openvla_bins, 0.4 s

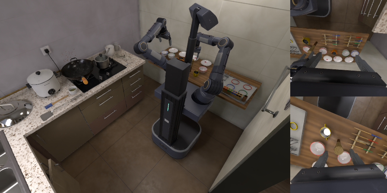R 491 -399 1573, 3 70 72, -95 -20 24, 70. L 197 -525 1484, 27 47 84, -73 -47 50, 110. Base. Camera 1782, -3 -70 -72

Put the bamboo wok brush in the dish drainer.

129 147 148 128 128 128 162 128 128 128 128 128 128 255 128 128 128
